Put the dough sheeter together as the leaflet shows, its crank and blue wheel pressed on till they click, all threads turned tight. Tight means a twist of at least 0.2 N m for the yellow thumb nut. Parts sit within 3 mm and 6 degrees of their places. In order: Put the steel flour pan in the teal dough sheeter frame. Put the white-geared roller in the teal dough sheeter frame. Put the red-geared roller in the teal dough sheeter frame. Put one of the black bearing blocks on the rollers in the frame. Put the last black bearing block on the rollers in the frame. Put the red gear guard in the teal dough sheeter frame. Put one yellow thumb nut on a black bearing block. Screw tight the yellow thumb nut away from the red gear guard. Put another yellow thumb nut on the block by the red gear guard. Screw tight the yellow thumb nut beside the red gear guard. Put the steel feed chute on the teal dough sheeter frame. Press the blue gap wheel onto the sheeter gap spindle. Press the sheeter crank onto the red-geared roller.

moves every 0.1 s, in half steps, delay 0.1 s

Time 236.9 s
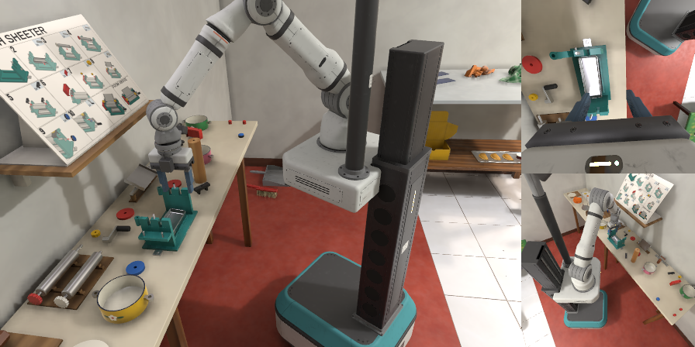C530 R431640470500600500598500483066e497522499

B503500525
R501498496 B505500534
R500500497 B506501542
B507501549
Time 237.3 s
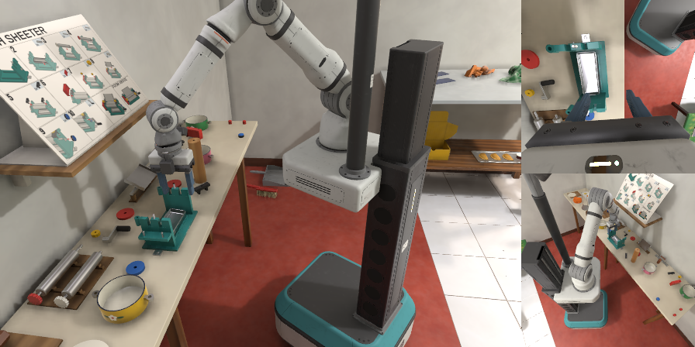C530 R432640465500600500599500487066e497522496

B508501556
B509501563
B509501570
R501500498 B510502577
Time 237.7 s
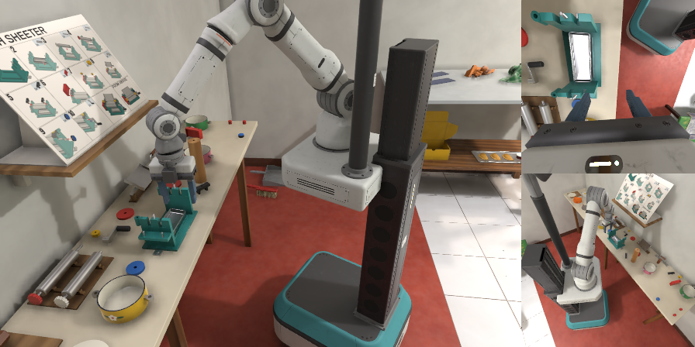C530 R437640452500600500600500497066e498522489

R501500498 B511503583
B512503588
B512504593
B513504597
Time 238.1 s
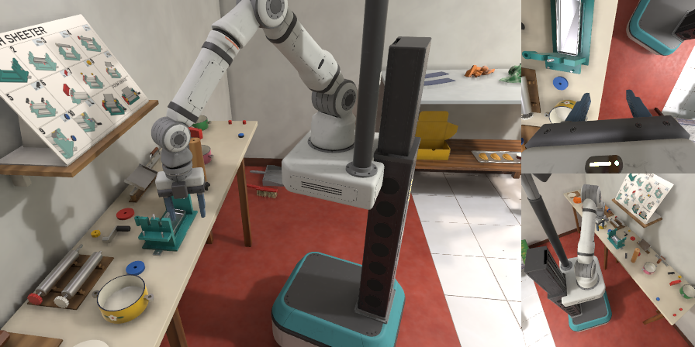C530 R447640433500600500599500514066e501522480

B513505600
R501500498 B514505603
B515507606
B517508604
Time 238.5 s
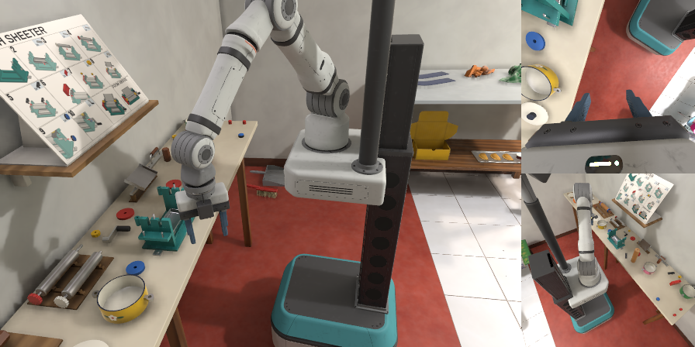C530 R466640411500600500593500537066e508522468

B515506601
B514506604
B516509606
B516510605
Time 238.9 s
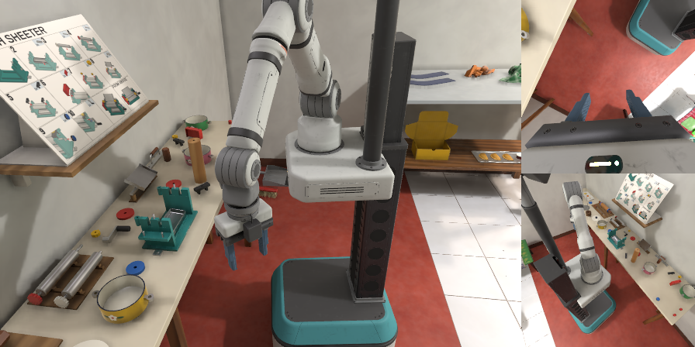C530 R492639391500600499581501559066e517522456

B512505600
B513508606
B518513603
B516508594
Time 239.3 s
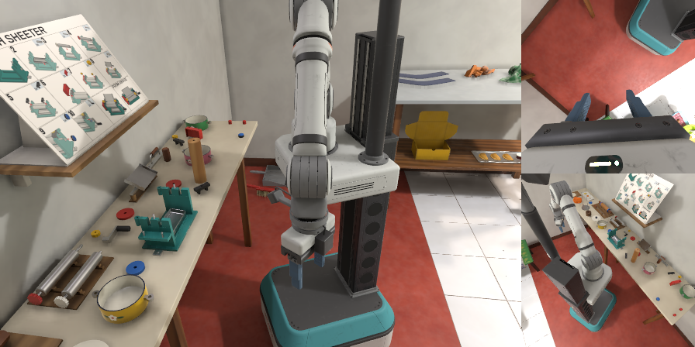C530 R526639377500600499561501579066e531522448

B513505595
R506488512497498500500 B516509602
R499506489 B517511599
B513504588
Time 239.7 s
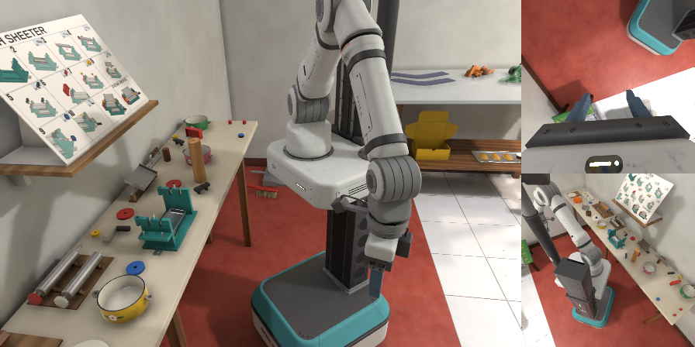C530 R554639373500600499541501591066e542522444

B515506597
B520510593
B516504579
B513501579
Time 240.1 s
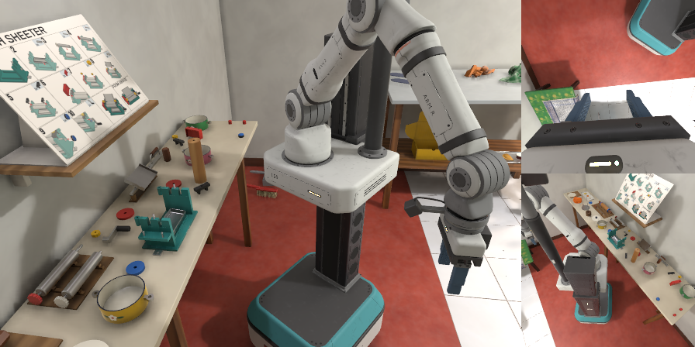C530 R586640374500600500518500598066e557522442

B515504586
R504510488 B514505582
B509500573
B510502577
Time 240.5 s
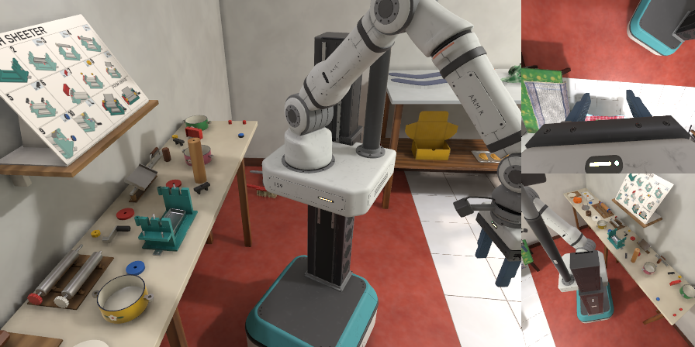C530 R609642381500600501499499600066e567522443

B513505571
R503514484 B508501559
B506499559
B507502558
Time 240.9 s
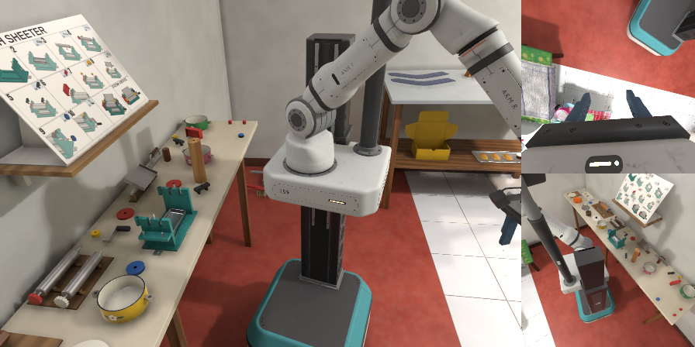C530 R628641393500600500481500598066e577522446

B507502553
B504500545
B504501541
B503502535
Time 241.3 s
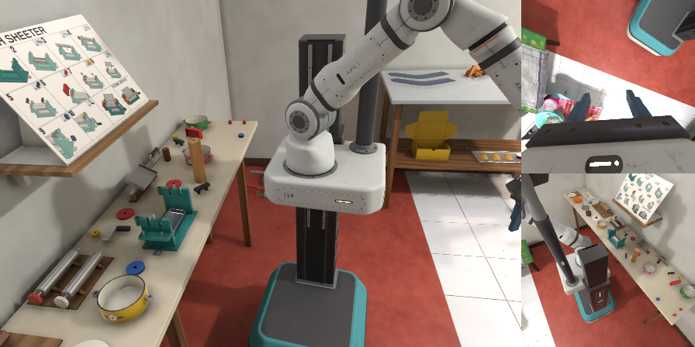C530 R640639404500600500468501595066e584522449

R502506494 B501502529
R496498502500502500500 B500502523
B500502516
R501502496 B497502510
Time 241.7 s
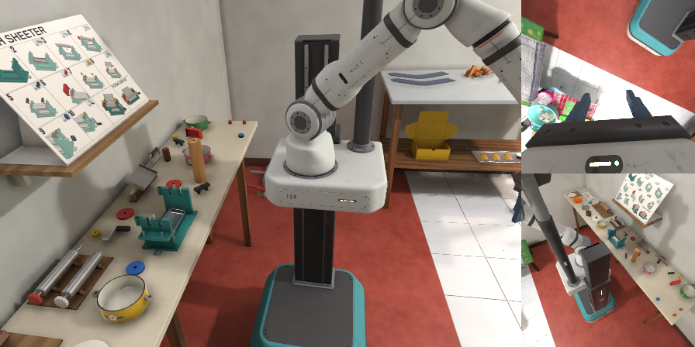C530 R645640409500600500464500593066e586522450

B489502507
B477502505
B465502505
B457502506
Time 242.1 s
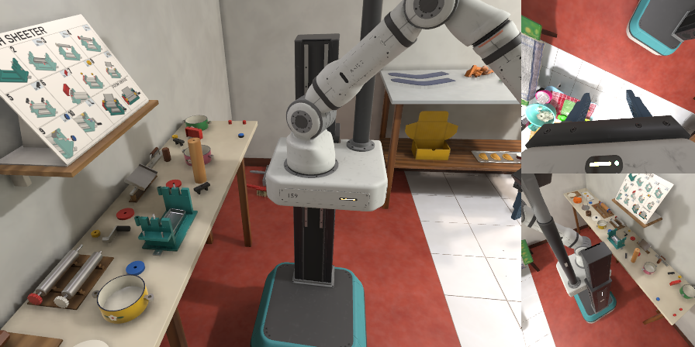C530 R646640412500600500464500593066e587522455

B452501507
B451501507
B455501507
B463500507
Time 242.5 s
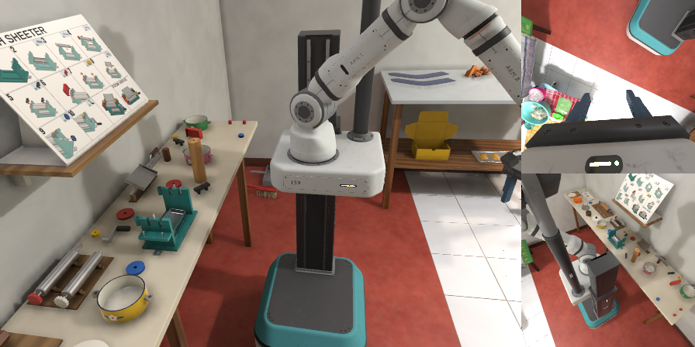C530 R650640430500600500464500593066e591522472

B473500507
B485500507
hold
hold
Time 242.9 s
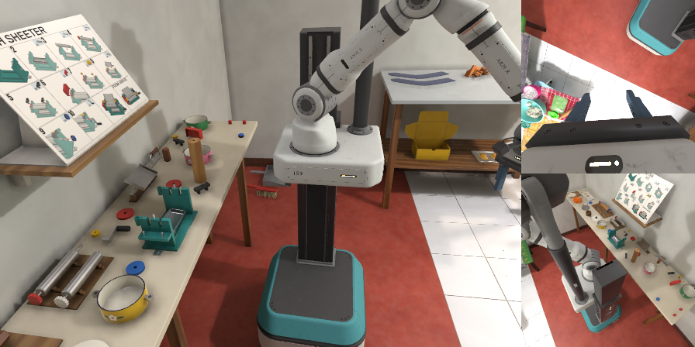C530 R653640442500600500464500593066e594522484

hold
hold
hold
hold
